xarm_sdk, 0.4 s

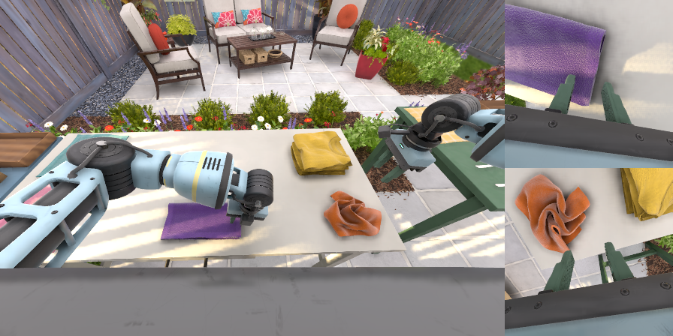R 483 -403 940, 1 9 -100, 100 -5 1, 47. L 379 40 812, 1 27 -96, -2 -96 -27, 40. Base. Head 0 52. Camera 162 0 1361, 62 0 -78, 0 -100 0
right.set_servo_cartesian([482.7, -403.3, 939.7, 179.6, -4.9, 87.2])
right.set_gripper_position(362)
left.set_servo_cartesian([378.7, 40.2, 811.9, -164.3, -0.1, -1.0])
left.set_gripper_position(313)
base.move(0.0, 0.0, 0.0)
head.move(-0.1, 51.5)

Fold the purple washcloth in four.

right.set_servo_cartesian([482.7, -403.2, 939.7, 179.6, -4.9, 87.2])
left.set_servo_cartesian([378.8, 32.1, 816.2, -165.2, -0.1, -1.0])
left.set_gripper_position(358)
head.move(0.1, 51.5)
